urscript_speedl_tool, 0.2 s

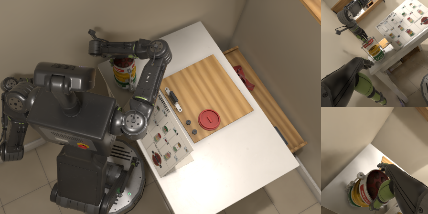R -145 1435 870, 1 100 4, 88 -2 48, 96, tips -1 -4 122, 24 126 113, 2 115 121, -18 113 117, -35 118 92. L -462 1506 724, 35 93 13, -86 37 -35, 96, tips 15 12 123, 21 -106 124, 4 -106 125, -13 -107 122, -28 -104 102. Base. Camera 1650, 4 92 39, 100 -4 0

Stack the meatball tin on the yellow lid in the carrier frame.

speedl(in_tool([-0.005, -0.002, 0.109, -0.03, 0.05, 0.01]), a=5) # right
rq_move(5) # right
set_thumb([0.000, 0.000, 0.000]) # right
set_index([0.000, 0.000, 0.000]) # right
set_middle([0.000, 0.000, 0.000]) # right
set_ring([0.000, 0.000, 0.000]) # right
set_little([0.000, 0.000, 0.000]) # right
speedl(in_tool([0.000, 0.000, 0.000, 0.00, 0.00, 0.00]), a=5) # left
rq_move(0) # left
set_thumb([0.000, 0.000, 0.000]) # left
set_index([0.000, 0.000, 0.000]) # left
set_middle([0.000, 0.000, 0.000]) # left
set_ring([0.000, 0.000, 0.000]) # left
set_little([0.000, 0.000, 0.000]) # left
set_base([0.000, 0.000, 0.00])
